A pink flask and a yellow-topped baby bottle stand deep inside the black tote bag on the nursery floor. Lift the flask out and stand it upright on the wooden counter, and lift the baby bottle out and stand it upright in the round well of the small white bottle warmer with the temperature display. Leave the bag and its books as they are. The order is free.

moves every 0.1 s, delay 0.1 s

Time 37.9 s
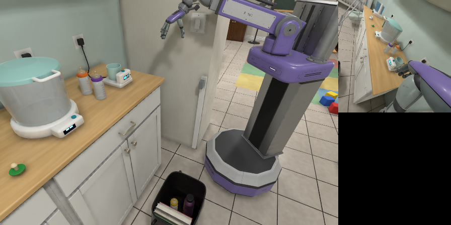C537 R507569519500600500405500469093t515490622i521603619m504605623r487605619l472601598e556525526

hold
R501502498500498500500t500504500i500497501m500496500r500496500l500498501
R502507493500495500500t500507500i500494502m500493500r500493500l500495503
R504514486500490500500t500510500i500491503m500490500r500490500l500493504
R506521480499485500500t500511500i500490503m500489500r500490500l500494503
R507527473499480500500t500502500i500499500m500499500r500495500
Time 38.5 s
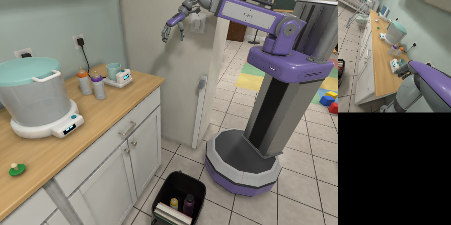C537 R509575514500600500410500456080t515500622i521595622m504595623r488595620l472595602e556530524

R509534467499476499500t501515500i500493501m500496500r500495500l501495502
R510539463499473499500t500501500i500498500m500498500r500500499l500499500
R511541461499472499500t500503500i500496501m500495500r500497500l500497501
R511540461499472499500t499500500i500496501m500499500
R511540460498472499500t501519498i499487501m500495500
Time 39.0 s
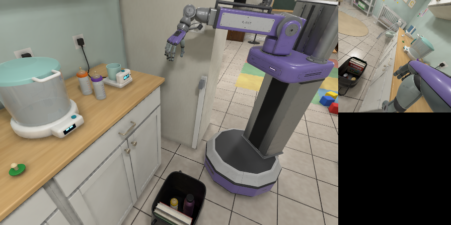C537 R514595495502600500440501420069t515506622i521590623m504591623r488591619l472591603e552546516

R511541459498471499500t500498500i500499500m500498500l500504499
R512542459499471499500t500502500i500499500m500498500l500502500
R512542460499472499500t499490500i500507499m500501500l501499501
R512541460499472499500
R511541460499472499500i500503500
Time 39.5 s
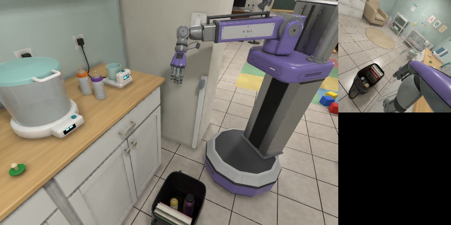C537 R520617473504600500488500401066t515508622i521588623m504589623r488590620l472591604e543564502

R511541460500472499500t500498500
R512542459500471498500
R512541460500472498500
R512541460500472499500
R512541460500472499500
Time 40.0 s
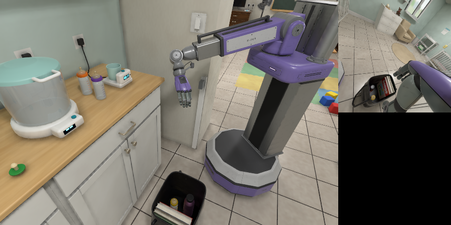C537 R526637454505600503534501406068t515506622i521589623m504589623r488590620l472590604e535579485

R512540460500472499500
R512540460500472499500
R512541460500472499500
R512541460500473499500
R512540461500473499500
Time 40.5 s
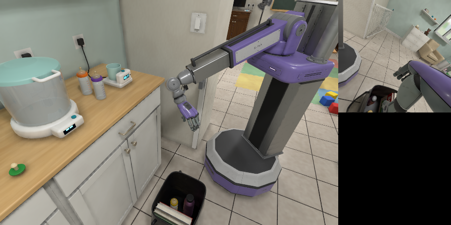C537 R532660433505600506576500435068t515506622i521589623m504589623r488590620l472590604e528599457

R512539461500473500500
R511537464500475500500
R510533468500477500500
R509527473500481500500
R508522477500484500500
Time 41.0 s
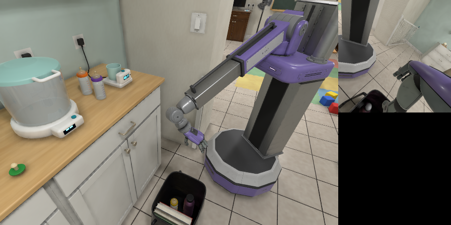C537 R538681412502600509598500479068t515506622i521589623m504589623r488590620l472590604e528620423

R506516484500488500500
R504511489500492500500
R502506494500496500500
hold
hold
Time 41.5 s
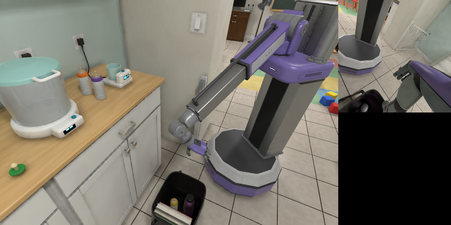C537 R540687407501599510600500492068t515506622i521589623m504589623r488590620l472590604e529626414

hold
hold
hold
R500498502
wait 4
R501502501e501503499
R501506501
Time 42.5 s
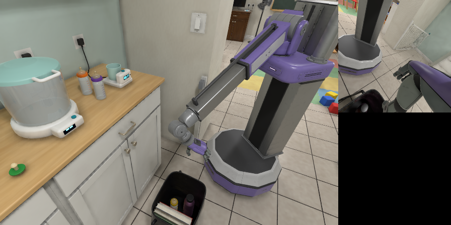C537 R540686407501599510600500492068t515506622i521589623m504589623r488590620l472590604e529625414

R500510500e500511499
R500513500e499514499
R500517501e500518499
R501519501e500520500
R500521501e500523500
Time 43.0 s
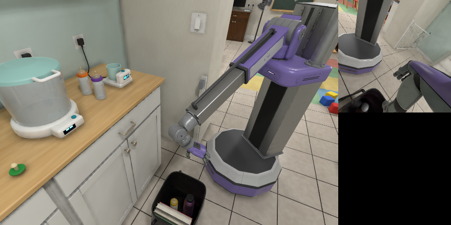C537 R540693407501599510600500492068t515506622i521589623m504589623r488590620l472590604e529632414

R500525501e500526500
R500528501e499528500
R500526501e500527500
R501524501e500525500
R501523501e500524500
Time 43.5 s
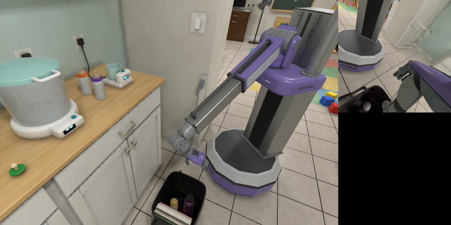C537 R540708407501599510600500492068t515506622i521589623m504589623r488590620l472590604e529648414

R501523501e500524500
R500522501e500523499
R500523501e500524499
R500523500e500524499
R500522500e500523499
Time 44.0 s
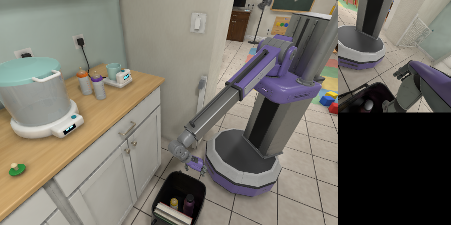C537 R540721407501599510600500492068t515506622i521589623m504589623r488590620l472590604e529661414

R500520501e500521500
R501517501e500519500
R501519501e500520500
R500520501e500521499
R500521501e500523499
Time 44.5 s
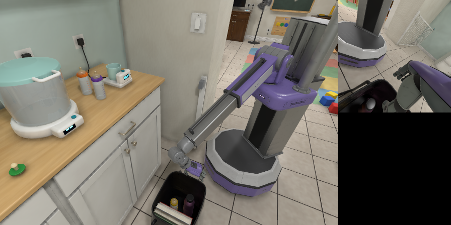C537 R540732407501599510600500492068t515506622i521589623m504589623r488590620l472590604e529672414

R500522500e500523499
R500524500e500525499
R500523501e500524500
R500522501e500523500
R500522501e500523500
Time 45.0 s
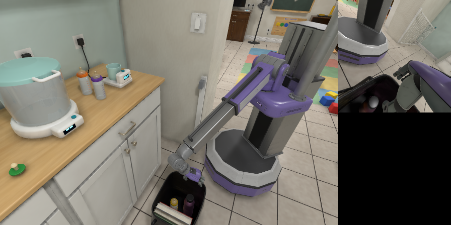C537 R540744407501599510600500492068t515506622i521589623m504589623r488590620l472590604e529684414

R501522500e500523499
R501521500e500522499
R500522500e500523499
R500522501e500523500
R500520501e500521500
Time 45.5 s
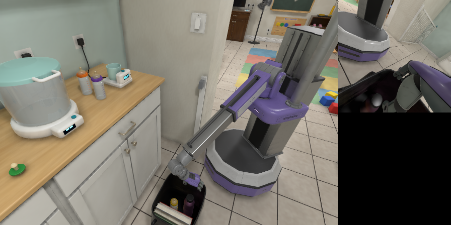C537 R540756407501599510600500492068t515506622i521589623m504589623r488590620l472590604e529696414

R500522501e500523500
R500522500e499522499
R500523500e499523499
R500522501e500523500
R500522501e500523500
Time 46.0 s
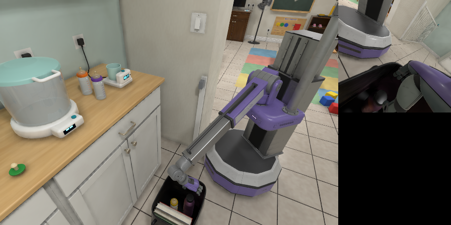C537 R540768407501599510600500492068t515506622i521589623m504589623r488590620l472590604e529709414

R500520501e500521500
R501517500e500519499
R501514500e500515500
R500510500
R499507500
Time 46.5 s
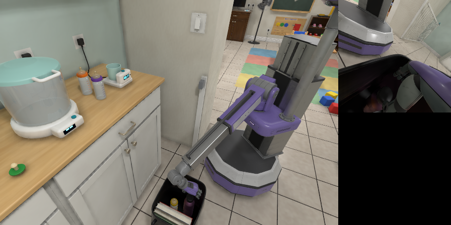C537 R540778407501599510600500492068t515506622i521589623m504589623r488590620l472590604e529717414

Re499504499
hold
hold
hold
hold
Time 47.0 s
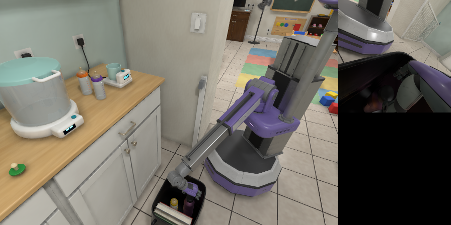C537 R540779407501599510600500492068t515506622i521589623m504589623r488590620l472590604e529718414

R500505501
R500511501
R500517501
R500521501
R500522501
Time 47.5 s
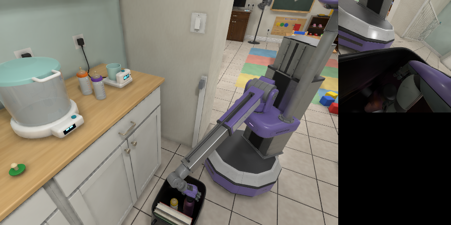C537 R540786407501599510600500492068t515506622i521589623m504589623r488590620l472590604e529725414

R499520500
R500515500
R500509501
R500504501
R500501500
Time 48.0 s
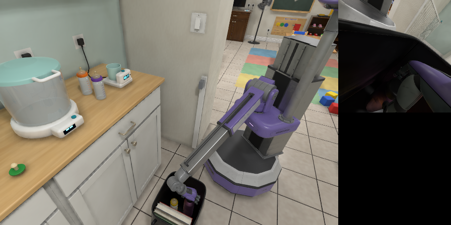C537 R539793407501599510600500492068t515506622i521589623m504589623r488590620l472590604e528731414

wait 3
Rt500504500i500497500m500497500r500497500l500497501
Rt500507500i500493500m500493500r500494500l500494502
Rt500510500i500491500m500490500r500491500l500491503
Rt500510500i500490500m500489500r500489500l500490502
Ri500489500m500489500r500489500l500490502
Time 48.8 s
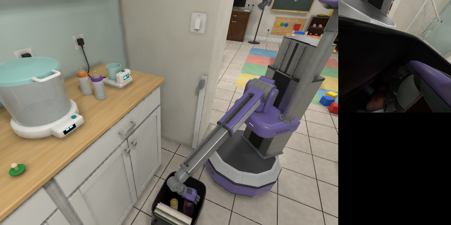C537 R539794407501599510600500492056t515512622i521583623m504583623r488584620l472584606e528731414

Rt500505500i500489500m500489500r500489500l500490501
Rt500492500i500488500m500500499r500489500l500491501
Rt501504499i500498500m500498499r500496500l500497500
Rt502526493i500491498m500495498
Rt504545483i499484495m500487496
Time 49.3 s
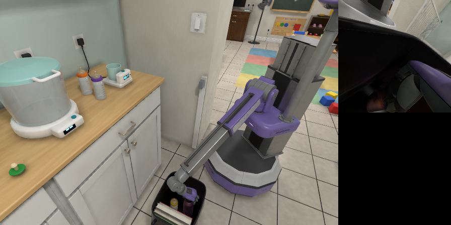C537 R539793407501599510600500492045t515514622i521571623m504575623r488569620l472571608e528731414

Rt504543482i499478494m500486496
Rt504542482i499472493m501480495r501491498l500499500
Rt503539484i499473493l500496500
Rt502531489i499477495m501482496r500493498l500495500
Ri499480496m501484496
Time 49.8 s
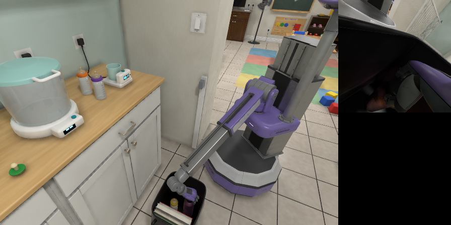C537 R539794407501600510600500492040t516519622i521572623m503575623r488568620l472570608e528731414

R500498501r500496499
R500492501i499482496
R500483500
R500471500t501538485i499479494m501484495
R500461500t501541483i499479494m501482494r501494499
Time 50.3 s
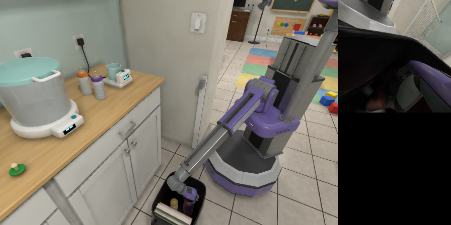C537 R539791407501600510600500492039t517518622i521570623m503575624r487568619l472567608e529729414

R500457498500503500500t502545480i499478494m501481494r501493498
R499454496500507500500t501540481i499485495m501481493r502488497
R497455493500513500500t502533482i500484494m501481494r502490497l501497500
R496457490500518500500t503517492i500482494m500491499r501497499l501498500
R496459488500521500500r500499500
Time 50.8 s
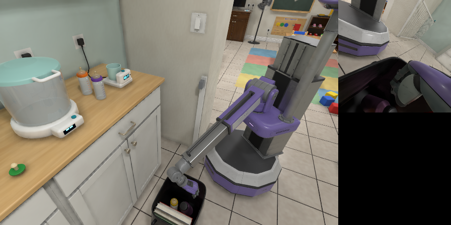C537 R539767405502600510598501479000t517550612i525555620m505554617r488561617l472566608e528705416

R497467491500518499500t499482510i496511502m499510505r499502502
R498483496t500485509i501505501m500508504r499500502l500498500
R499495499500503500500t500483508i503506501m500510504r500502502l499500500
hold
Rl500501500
